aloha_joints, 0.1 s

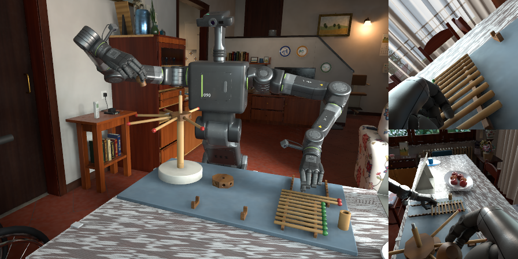R joints 99 44 -69 63 136 -94 -13, 489 -200 409, -51 39 -76, 53 84 8, 30, tips 15 25 125, 24 70 125, 6 69 125, -10 43 56, -22 42 51. L joints 39 80 -69 105 -2 -19 85, 479 402 35, 35 -4 -94, -93 11 -35, 6, tips 18 -32 106, 18 -62 108, 6 -44 74, -10 -40 66, -22 -39 59. Torso joints 271. Base. Camera 1423 279 476, -93 -27 -24, -28 96 1
[0.686, 1.401, -1.211, 1.840, -0.037, -0.330, 1.481, 0.06, 0.018, -0.032, 0.106, 0.018, -0.062, 0.108, 0.006, -0.044, 0.074, -0.010, -0.040, 0.066, -0.022, -0.039, 0.059, 1.727, 0.772, -1.205, 1.104, 2.381, -1.643, -0.229, 0.31, 0.015, 0.025, 0.125, 0.024, 0.070, 0.125, 0.006, 0.069, 0.125, -0.010, 0.043, 0.056, -0.022, 0.042, 0.051, 0.271, 0.000, 0.000, 0.000]

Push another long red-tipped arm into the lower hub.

[0.633, 1.373, -1.184, 1.805, -0.120, -0.317, 1.542, 0.05, 0.018, -0.033, 0.106, 0.018, -0.061, 0.108, 0.006, -0.044, 0.074, -0.010, -0.040, 0.066, -0.021, -0.039, 0.058, 1.728, 0.772, -1.205, 1.104, 2.381, -1.643, -0.228, 0.16, 0.015, 0.037, 0.122, 0.022, 0.065, 0.124, 0.006, 0.063, 0.123, -0.010, 0.043, 0.056, -0.022, 0.042, 0.051, 0.271, 0.000, 0.000, 0.000]
